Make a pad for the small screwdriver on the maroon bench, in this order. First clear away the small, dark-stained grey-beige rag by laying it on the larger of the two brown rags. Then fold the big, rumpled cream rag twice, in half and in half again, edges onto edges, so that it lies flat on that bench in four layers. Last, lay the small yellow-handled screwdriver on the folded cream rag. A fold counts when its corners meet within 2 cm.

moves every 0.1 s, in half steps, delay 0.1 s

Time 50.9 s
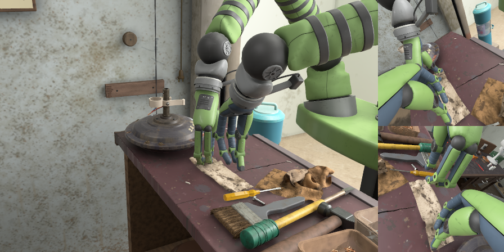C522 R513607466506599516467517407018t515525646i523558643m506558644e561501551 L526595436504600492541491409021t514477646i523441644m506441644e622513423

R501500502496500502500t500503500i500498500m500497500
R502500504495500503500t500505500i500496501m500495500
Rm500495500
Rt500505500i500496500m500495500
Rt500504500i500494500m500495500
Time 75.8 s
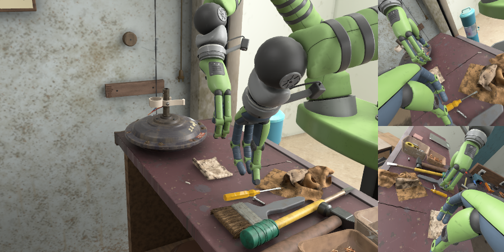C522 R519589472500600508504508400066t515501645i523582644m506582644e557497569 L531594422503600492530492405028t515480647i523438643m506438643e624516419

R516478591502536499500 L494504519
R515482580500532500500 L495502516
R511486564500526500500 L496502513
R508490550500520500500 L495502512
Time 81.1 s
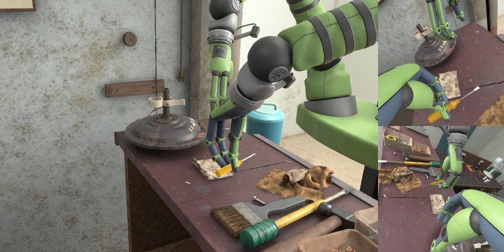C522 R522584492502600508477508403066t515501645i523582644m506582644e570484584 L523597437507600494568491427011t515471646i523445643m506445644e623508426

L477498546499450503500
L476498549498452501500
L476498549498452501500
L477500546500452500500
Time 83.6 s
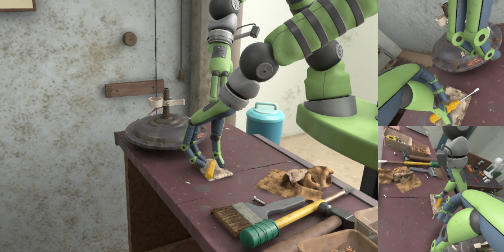C522 R522584492502600508477508403066t515501645i523582644m506582644e570484584 L515603453509600497596491475028t515480647i523437644m506437644e617499445

L541384479
L562386468
L576400460
L579416461
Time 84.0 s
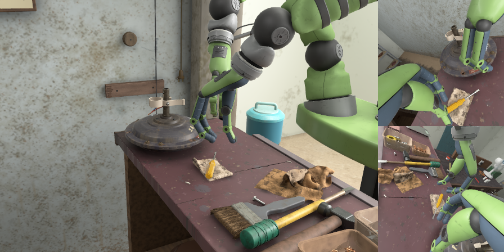C522 R522584492502600508477508403066t515501645i523582644m506582644e570484584 L521585449508600497596491475028t515480647i523437644m506437644e626492445

L570432466
L556448473
L537464481
L522480491
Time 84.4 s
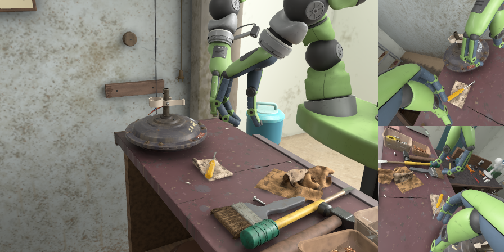C522 R522584492502600508477508403066t515501645i523582644m506582644e570484584 L532574443508600497596492475028t515480647i523437644m506437644e640486444

hold
hold
hold
hold
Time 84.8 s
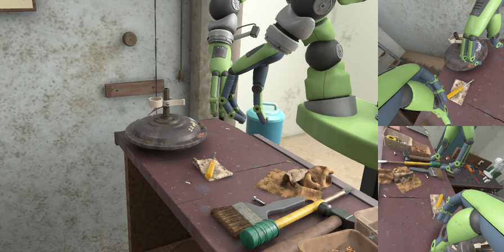C522 R522584492502600508477508403066t515501645i523582644m506582644e570484584 L534573442509600498596491475028t515480647i523437644m506437644e643485444

hold
hold
hold
hold
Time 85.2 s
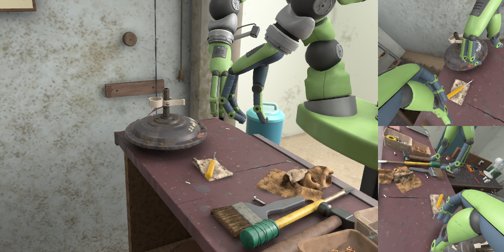C522 R522584492502600508477508403066t515501645i523582644m506582644e570484584 L534573442509600497596491475028t515480647i523437644m506437644e643485444

hold
hold
hold
hold
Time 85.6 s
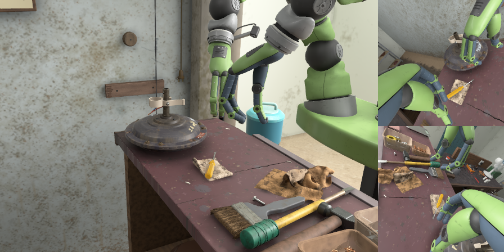C522 R522584492502600508477508403066t515501645i523582644m506582644e570484584 L534573442509600497596491475028t515480647i523437644m506437644e643485444

hold
hold
hold
hold
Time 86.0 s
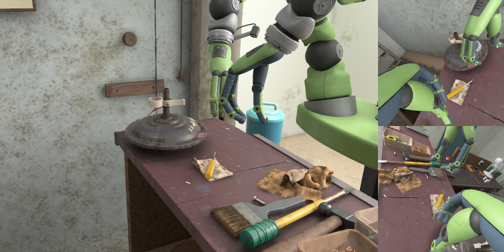C522 R522584492502600508477508403066t515501645i523582644m506582644e570484584 L534573442509600497596491475028t515480647i523437644m506437644e642485444

done
